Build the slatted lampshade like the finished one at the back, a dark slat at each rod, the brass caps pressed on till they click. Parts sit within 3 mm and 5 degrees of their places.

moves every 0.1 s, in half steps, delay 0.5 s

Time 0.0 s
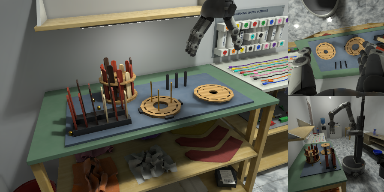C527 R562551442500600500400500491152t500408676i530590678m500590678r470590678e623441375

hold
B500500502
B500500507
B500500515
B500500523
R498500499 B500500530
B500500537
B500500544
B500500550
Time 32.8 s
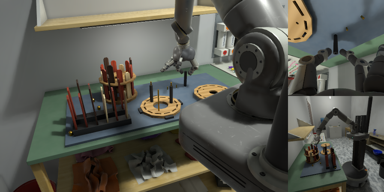C527 R551604521516591537411497545022t500475675i530625657m500521678r470621661e536473423

R500498500t500505498i500498502m500493497r500503497
R500486500t500508496i500494505m500486493r500499501
R500470498t500512495i500493506m500481492r500495504
R493446489i500493506m500483493r500493506
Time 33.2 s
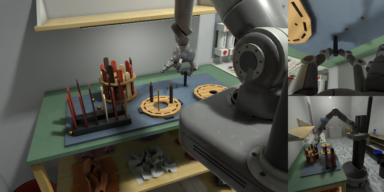C527 R551605521516591538411497545014t500479676i530625657m500516678r470621661e536474423

R485428476500502500500i500492506m500483493r500492506
R473424457498504500500i500492506r500493505
R461430437498508500500i500492506
R453436424498510500500i500492505r500499501
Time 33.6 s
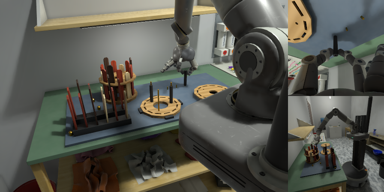C527 R551603521515591538411497545011t500480676i530621660m500515678r470619662e536473423

R449442419498508500500
R449450417496508500500
R450454415496510500500i500496502e475464421
R448458415498512500500i500495503
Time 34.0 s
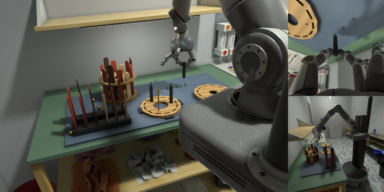C527 R547588514516592537412496547010t500481675i530612667m500514678r470608670e535464413

R444462413498512500500
R444466411498510498500i500496502r500499500
R444470409498510498500
R442478409500510498500r500498501
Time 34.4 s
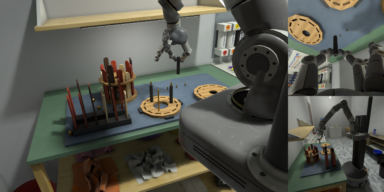C527 R536576496518592535415496552010t500481675i530605672m500514678r470608670e531453396

R444486409500510498500i500498501r500495503
R446502411500510498500i500498501r500494503
R451516420500510498500
R466530446500506498500r500497502
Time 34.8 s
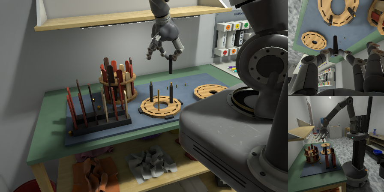C527 R524567476520592534419496559010t500481675i530600675m500514678r470607671e529445378

R483538474i500499500r500496502
R495530491
R500516498i500499500r500499500
R500508500i500498500r500499500
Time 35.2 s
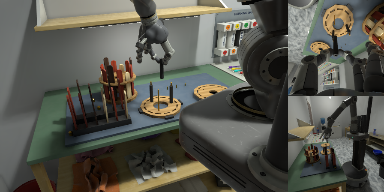C527 R512566456523591533424496565010t500481675i530598675m500514678r470602673e531441365

Rr500498501
R500502500
hold
hold
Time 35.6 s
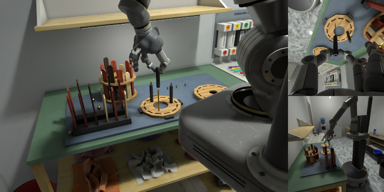C527 R508572450525591533425497566010t500481675i530596676m500514678r470597676e527443363

hold
R500502502
R500506502
R500510502
R502512500
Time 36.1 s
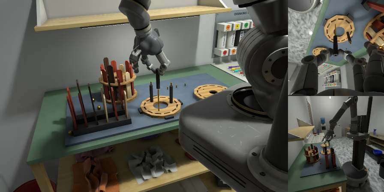C527 R508573450525591533425497566010t500481675i530594676m500514678r470596676e526443364

R502512500
R500510500
hold
R500502500
R500500500
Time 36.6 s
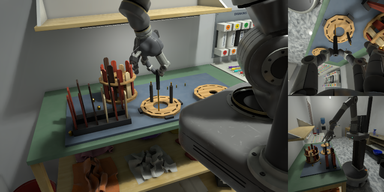C527 R508575451525591533425497566010t500481675i530594676m500514678r470596676e525444364

hold
R500500500
R500512500
R500528500
